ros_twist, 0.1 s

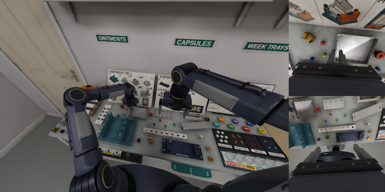R 371 -66 301, 0 0 -100, 0 -100 0, 110. L 555 219 47, 0 0 -100, 1 -100 0, 13. Base. Camera 54 16 706, 71 13 -69, 18 -98 0

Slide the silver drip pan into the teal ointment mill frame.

right_twist: {linear: {x: 0.000, y: 0.000, z: 0.000}, angular: {x: 0.00, y: 0.00, z: 0.00}}
right_gripper: {position: 0.110}
left_twist: {linear: {x: 0.008, y: 0.014, z: -0.037}, angular: {x: -0.01, y: 0.00, z: -0.08}}
left_gripper: {position: 0.013}
cmd_vel: {linear: {x: 0.000, y: 0.000}, angular: {z: 0.00}}
